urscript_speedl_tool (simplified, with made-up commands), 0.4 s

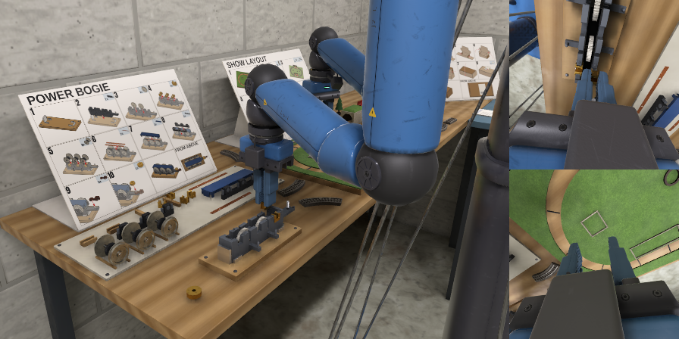R 181 343 1189, 0 100 0, 88 0 47, 40. L 23 377 786, 0 100 0, -79 0 62, 10. Base. Camera 460, 0 37 93, 100 0 0

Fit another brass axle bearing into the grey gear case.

right: speedl(in_tool([0.000, 0.000, 0.000, 0.00, 0.00, 0.00]), a=5)
right: rq_move(147)
left: speedl(in_tool([0.000, -0.001, 0.008, 0.00, 0.00, 0.00]), a=5)
left: rq_move(238)
set_base([0.000, 0.000, 0.000])
